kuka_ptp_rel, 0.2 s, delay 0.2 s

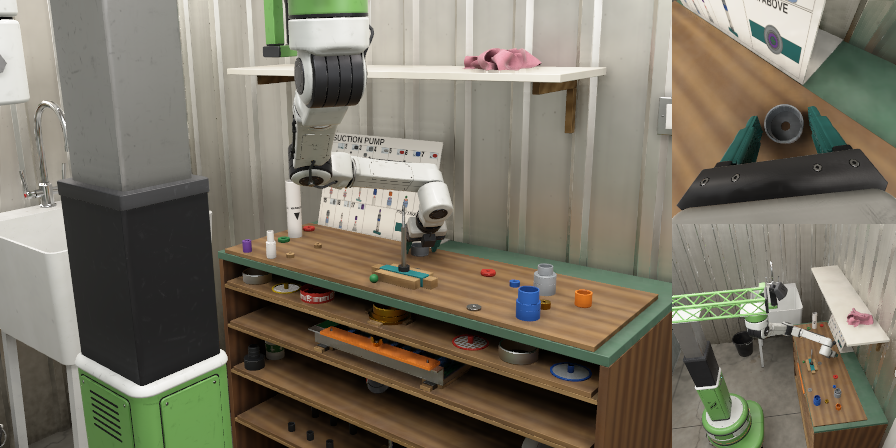R joints -60 56 97 82 -11 -74 92, 886 211 34, 45 54 -71, 77 -64 0, 66. Torso joints 529. Base. Camera -636 -907 607, 70 66 -26, 68 -74 -3

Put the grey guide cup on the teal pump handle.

PTP_REL {A1 0.02, A2 -0.02, A3 -0.01, A4 -0.05, A5 0.01, A6 0.03, A7 0.00}
GRIP(27.5)
